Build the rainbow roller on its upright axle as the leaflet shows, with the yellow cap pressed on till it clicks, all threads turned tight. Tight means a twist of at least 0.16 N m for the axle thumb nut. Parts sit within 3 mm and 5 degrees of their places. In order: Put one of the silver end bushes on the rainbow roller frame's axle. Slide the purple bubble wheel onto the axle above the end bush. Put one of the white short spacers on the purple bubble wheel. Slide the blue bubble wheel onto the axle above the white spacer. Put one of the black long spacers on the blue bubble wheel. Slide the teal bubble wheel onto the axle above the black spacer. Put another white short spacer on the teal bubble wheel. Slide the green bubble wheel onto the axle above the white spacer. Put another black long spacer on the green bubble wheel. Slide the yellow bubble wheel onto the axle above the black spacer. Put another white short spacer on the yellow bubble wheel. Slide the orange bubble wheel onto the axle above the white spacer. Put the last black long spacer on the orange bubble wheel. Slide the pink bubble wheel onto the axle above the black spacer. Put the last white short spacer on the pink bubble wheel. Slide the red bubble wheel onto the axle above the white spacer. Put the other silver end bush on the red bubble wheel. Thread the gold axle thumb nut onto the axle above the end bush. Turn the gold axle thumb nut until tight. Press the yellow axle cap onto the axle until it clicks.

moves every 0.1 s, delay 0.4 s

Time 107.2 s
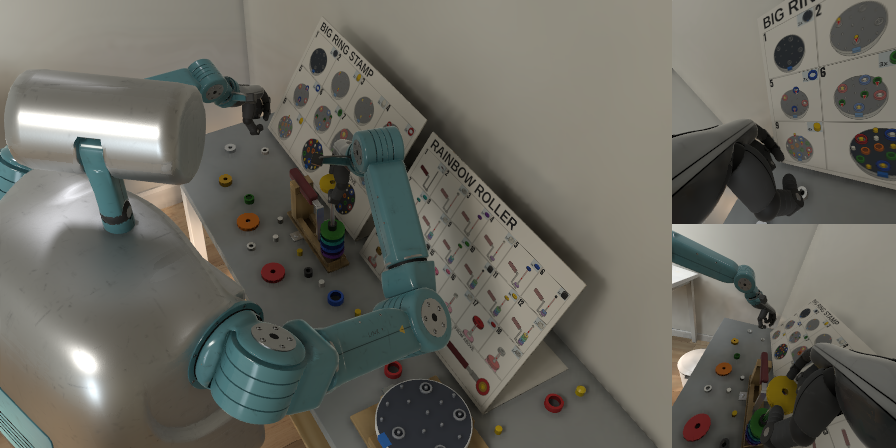C546 R501744501469595500501501600027t517519607i517575607m507545563e530729414 L462777586530595492472500404012t518472607i517434607m506456575e386721519

R501507499
R500509499
R500512500
R500521500
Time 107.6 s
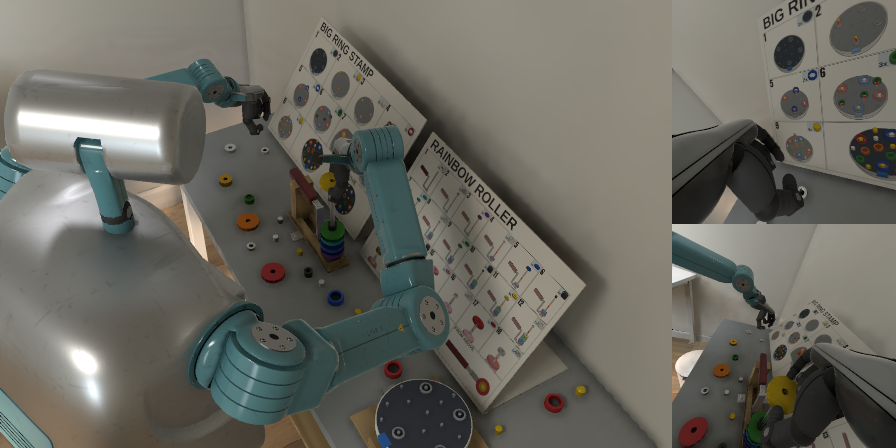C546 R501744502469595501502500600027t517519607i517575607m507545563e530730414 L462777586530595491472500404012t518472607i517434607m506456575e386721519

R500531500
R500537500
R500539500
R500533500
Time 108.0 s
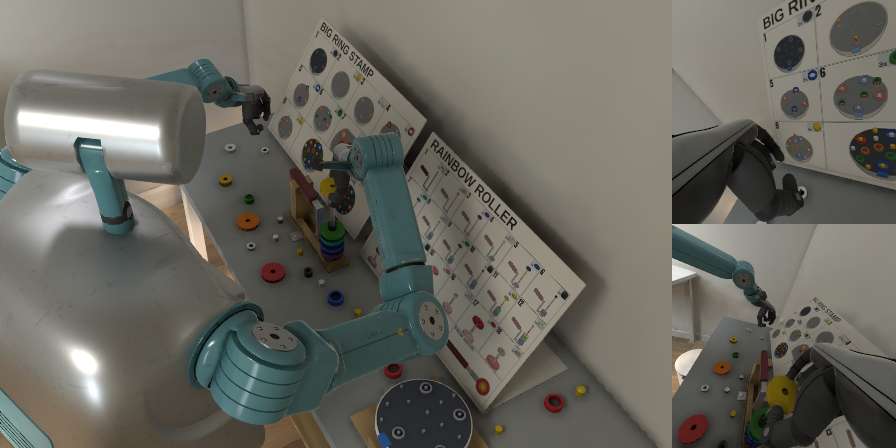C546 R501749502469595501502500600027t517519606i517575607m507545563e529733412 L462777586530595491472500404012t518472607i517434607m506456575e386721519

R501524500t500503499i500497499
R500513500t500501500i500499500
R500506499t500499500i500501500
Rt499498500i500501500
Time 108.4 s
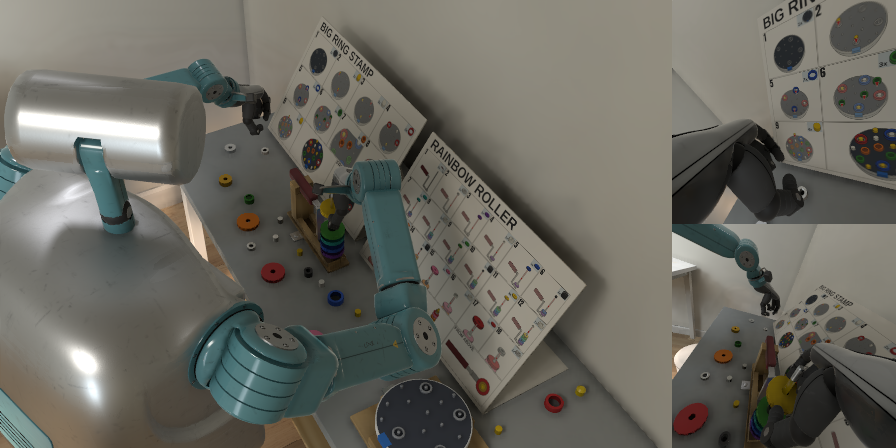C546 R501763502469595500502500600027t517519606i517575607m507545563e527738409 L462777586530595491472500404012t518472607i517434607m506456575e386721519

Rt499498501i500502500
Rt499497501i499502501
Rt500497502i500503502
Ri500502502m500500501
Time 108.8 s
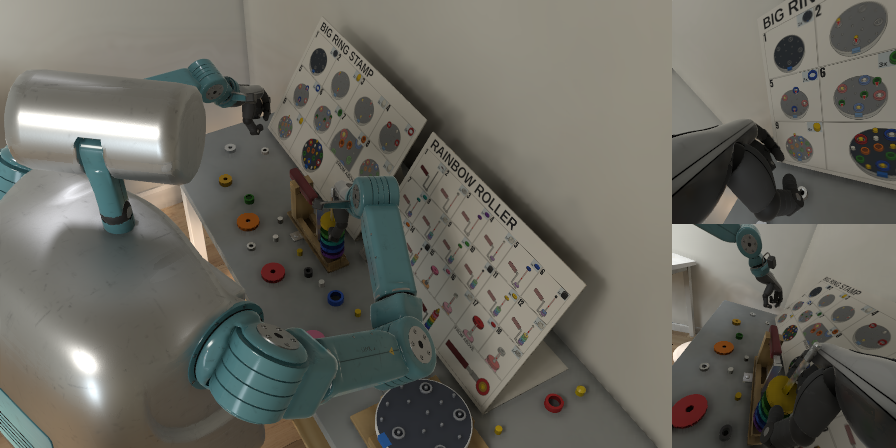C546 R501770502469595501502500600028t517518607i517577607m507545563e525741408 L462777586530595491472500404012t518472607i517434607m506456575e386721519

R501499501t500499501i500501501m500499505 L500501500
R506494500m500498507 L498509500
R514488499i499500500m500498508 L496518501
R529484495m500500506 L496525501
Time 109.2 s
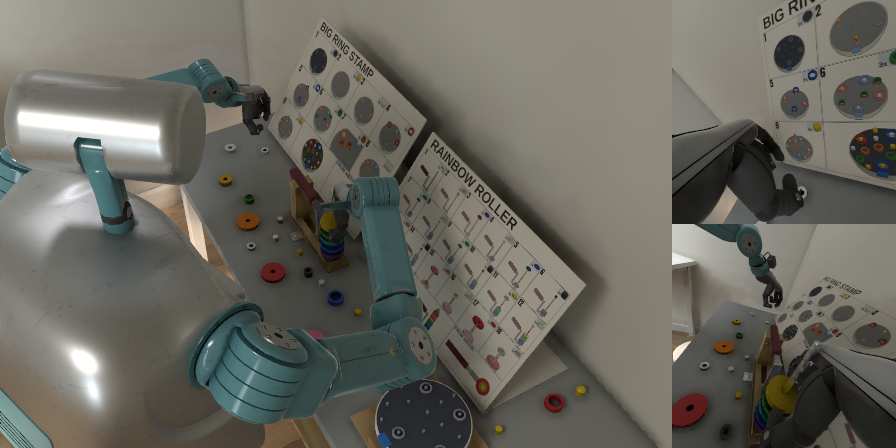C546 R501770502469595501502500600032t516515608i516579609m507545563e525741408 L462777586530595491472500404012t518472607i517434607m506456575e386721519

R541483489500501500500m500501504 L496528501e506508497
R542483478500502500500 L498524500
R539483468500502500500 L499515500
R537484462500502500500m500500501 L499507500
